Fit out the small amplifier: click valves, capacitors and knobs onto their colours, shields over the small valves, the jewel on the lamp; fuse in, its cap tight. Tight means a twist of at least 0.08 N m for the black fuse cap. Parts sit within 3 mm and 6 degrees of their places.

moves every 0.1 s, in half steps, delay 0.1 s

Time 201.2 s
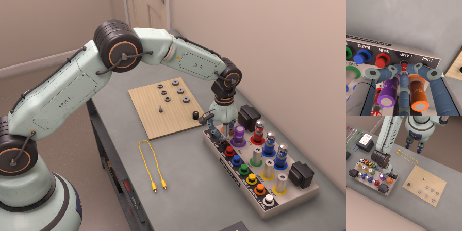C541 R534713474500600500486500599011t500486646i511507646m488507646e465607444

Rt500504498i494497497m505497497
R500502500t500499501i501501501m499501501
R500508500t500501500i499499500m501499500
R500514500t500504499i496498498m504498498
R500518500t500499500i502501501m498501501
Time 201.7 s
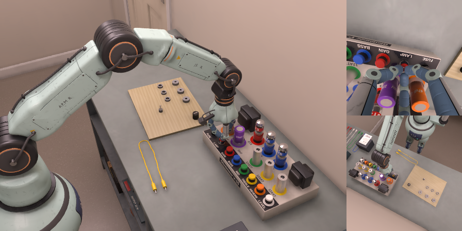C541 R535714474500600500486500599005t500489646i508505645m491505645e465608445

R500518500t500498501i503502502m498501502
R499522499t500497502m498502503
R500526497t500501500i501501501m500501501
R500526497t500505498i496498499m503499499
hold
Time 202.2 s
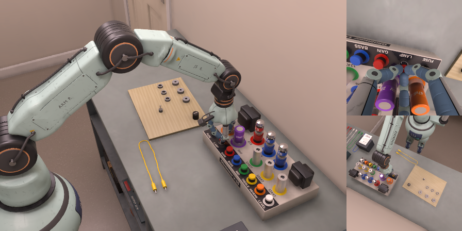C541 R535715474501600500486500599004t500489646i509504644m492504644e465608445

Rm503499499
Ri496499499
R500522497t500503498
R500508497t500500499i499500500m501500500
R499494499t500495500i504503502m497503502
R489484503t500492501i507505502m494504502
R470480510i507505502m494504502
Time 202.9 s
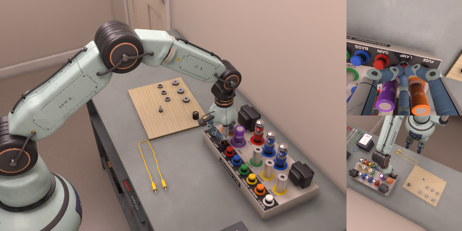C541 R534715474500600500486500599004t500489645i508504644m491505644e465608445

R444488523t500496501
R424496534
R413498543
R413500549
R415500554
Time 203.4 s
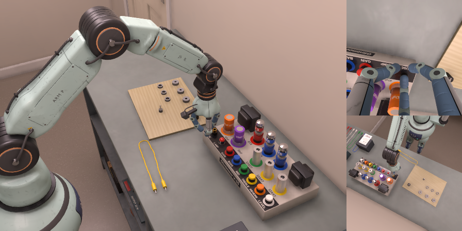C541 R519712481501600500486500599019t500482646i515509646m485509646e456598447

R420500558
R424502566501498501500
R428504570
R434504575
R440504578
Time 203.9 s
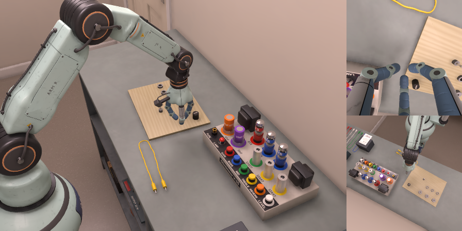C541 R497712498501600500485500599019t500482646i515509646m485509646e446593455

R445508581
R448512584
R455516588
R462520584
R474526567
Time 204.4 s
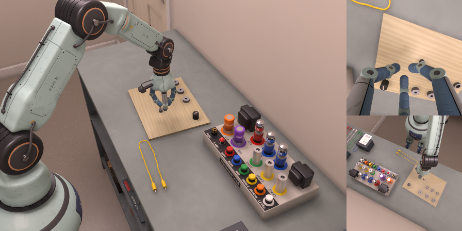C541 R483715520501600500485500599019t500482646i515509646m485509646e440598466

R483530545
R493520521
hold
hold
hold
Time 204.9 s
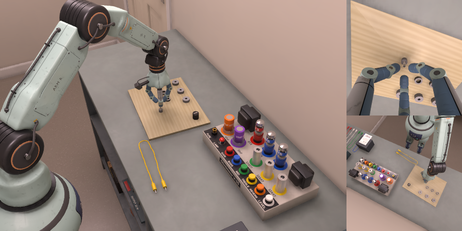C541 R479720530500600500485500599019t500482646i515509646m485509646e440604473

R500514500
R501528501
R501530501
R500522500
R499512499
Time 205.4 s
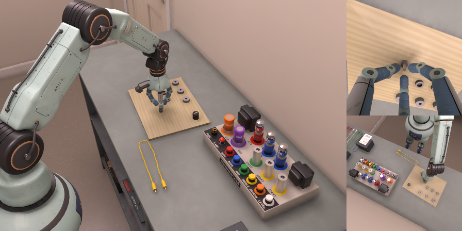C541 R479724531500600500485500599019t500482646i515509646m485509646e441606475

hold
hold
Rt500505500i497497500m504498500
hold
Rt500505500i496497500
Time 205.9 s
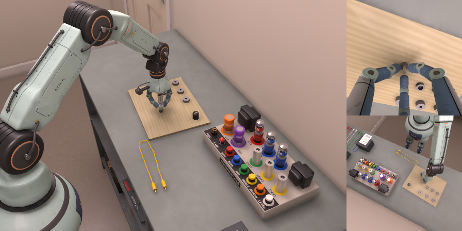C541 R479726530500600500485500599016t500485647i514508646m486508646e441607475

Rt500505500i496498500m504498500
Rt500505500i496498500m504498500
Rt500505500i496498500m504498500
Rt500505500i496498500m504497500
Rt500501499i499499499m501499499
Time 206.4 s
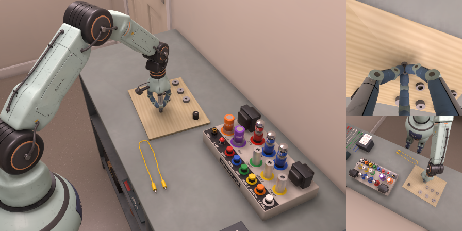C541 R479726530500600500485500599004t500491647i510505647m491505647e441607475

Rt500504497i494497496m505497496
Rt500505496i493496495m507496495
R500498500t500505497
R500480500
R503458497500498500500t500504498
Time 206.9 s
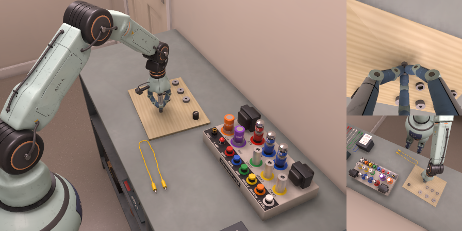C541 R479725530500600500485500599002t500492646i509505646m492505646e441607475

R520440483500494500500
R538434467499490501500
R556444452499486501500
R569460439500482500500
R575474433500480500500
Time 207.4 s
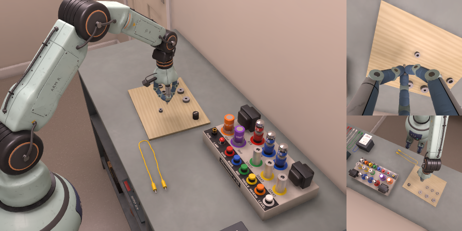C541 R488710522500600500477500597002t500492646i508505646m492505646e441600468

R576480432500480500500
R577488430500478500500
R579492432499478499500
R577496433499480499500
R577498433499482499500
